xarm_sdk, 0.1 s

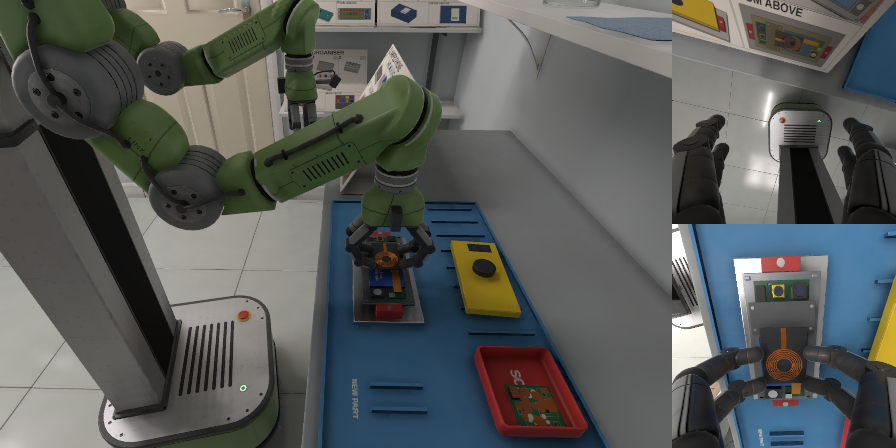R 461 -269 55, 0 0 -100, 98 -22 0, 38, tips 18 -27 131, 18 27 130, -18 27 131, -18 -27 130. L 372 122 125, 0 0 -100, 0 -100 0, 126, tips 18 74 147, 18 -74 147, -18 -74 147, -18 74 147. Base. Camera 288 -692 465, 16 79 -59, 98 -20 0
right.set_servo_cartesian([460.5, -269.4, 55.5, 180.0, 0.2, 77.2])
right.set_gripper_position(258)
right.move_thumb(18.0, -27.2, 130.6)
right.move_index(18.4, 27.0, 130.5)
right.move_middle(-18.4, 26.9, 130.6)
right.move_ring(-18.4, -26.8, 130.3)
left.set_servo_cartesian([372.3, 122.0, 125.0, -179.9, 0.1, 0.0])
left.set_gripper_position(850)
left.move_thumb(18.4, 74.0, 146.6)
left.move_index(18.4, -74.1, 146.5)
left.move_middle(-18.4, -74.1, 146.5)
left.move_ring(-18.4, 74.1, 146.5)
base.move(0.0, 0.0, 0.0)

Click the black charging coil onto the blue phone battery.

right.set_servo_cartesian([460.9, -266.6, 52.8, 179.9, 0.0, 77.2])
right.set_gripper_position(157)
right.move_thumb(18.1, -24.2, 129.1)
right.move_index(18.4, 21.4, 128.8)
right.move_middle(-18.4, 22.1, 128.8)
right.move_ring(-18.4, -22.1, 128.9)
left.set_servo_cartesian([372.1, 121.6, 125.1, -179.9, 0.1, 0.0])
base.move(0.1, 0.0, 0.0)
